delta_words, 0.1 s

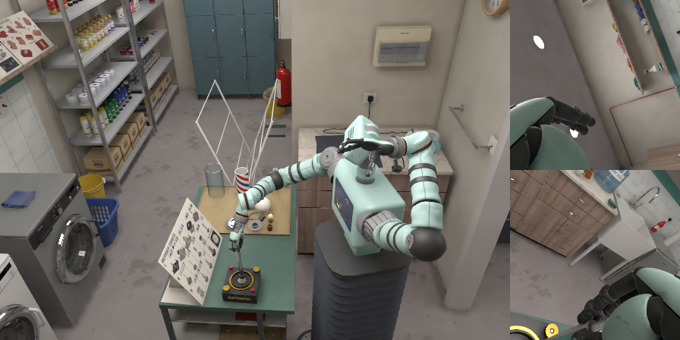R -139 1213 1183, 0 100 0, -57 0 -82, 7, tips 14 28 104, 20 46 105, 5 48 106. L 241 629 924, -71 21 -67, 68 44 -58, 81, tips 13 10 103, 18 -89 104, 3 -90 105. Base. Camera 2340, -3 57 82, 100 6 0

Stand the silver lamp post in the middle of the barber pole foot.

R down 1 away 1 tipleft 1 close 7t501519493i498493497m499487493 L right 0 tipaway 0t500500500i500500500 B500500500
